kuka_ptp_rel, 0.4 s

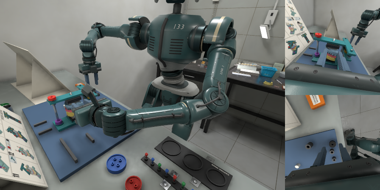R joints 114 89 -128 132 -99 79 -39, 301 -352 912, 0 0 -100, -99 13 0, 41. L joints 56 13 -60 61 130 -59 96, 529 -96 974, -12 -98 -18, -99 13 0, 32. Torso joints 407. Base. Camera 759 342 1249, -72 -52 -46, -60 80 3

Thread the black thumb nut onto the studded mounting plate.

R: PTP_REL {A1 -0.82, A2 -0.10, A3 -0.51, A4 -0.17, A5 -0.83, A6 -0.94, A7 -0.38}
L: PTP_REL {A1 0.01, A2 0.02, A3 -0.02, A4 0.09, A5 -0.04, A6 0.06, A7 0.06}
